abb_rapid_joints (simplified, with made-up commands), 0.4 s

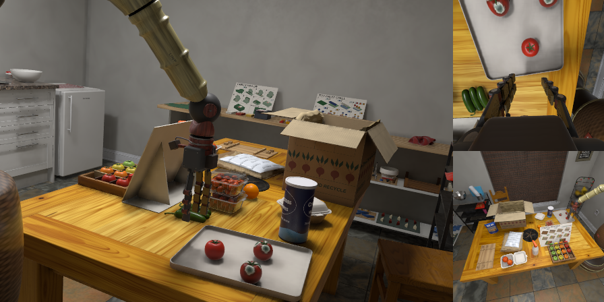R joints 27 22 36 84 1 39 47, 555 -260 896, -1 1 -100, -96 -27 1, 62. Torso joints 251. Base. Camera -201 -967 1302, 76 62 -22, 65 -76 11
MoveAbsJ [26.6,22.1,35.6,83.8,0.5,39.0,47.3], v10, fine, tool0;
g_MoveTo 62.3;
Set_torso [250.8];
Set_base [0.0,0.0,0.0];

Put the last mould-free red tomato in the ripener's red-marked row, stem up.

MoveAbsJ [32.1,28.7,33.3,76.8,0.4,41.2,41.9], v200, fine, tool0;
Set_base [0.0,-0.1,0.0];
